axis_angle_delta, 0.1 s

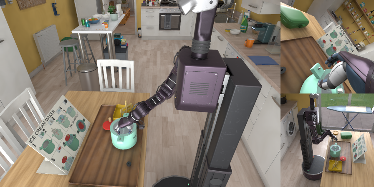R 386 -34 191, 9 -13 -99, 97 24 6, 47, tips 13 9 104, 20 69 105, 6 69 105, -8 34 55, -17 33 50. Base. Camera 164 676 956, 14 -82 -56, -99 -16 -2

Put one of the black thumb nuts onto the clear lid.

position: -0.6 0.4 -0.7; rotation: 0.08 0.08 -0.99 4.5; gripper: 4.7; thumb: 0.0 0.0 0.0; index: 0.0 0.0 0.0; middle: 0.0 0.0 0.0; ring: 0.0 -0.1 -0.1; little: 0.0 0.0 0.0
base: 0.0 0.0 0.0
